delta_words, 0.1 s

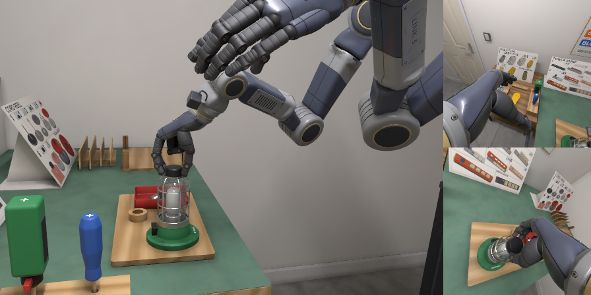R -97 240 765, 0 100 -1, -94 1 35, 35, tips 13 21 124, 25 73 126, 6 69 125, -10 41 62, -22 39 56. L 13 -1 459, -52 78 35, 63 7 77, 96, tips 15 12 123, 21 -106 124, 4 -106 125, -13 -107 122, -28 -104 102. Base. Camera 423, 1 23 97, 100 -5 0

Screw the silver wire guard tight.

R right 1 down 2 tipaway 1 cw 20 close 15t502506500i499496500m500497499r500500500l500500500 L right 0 B500500500
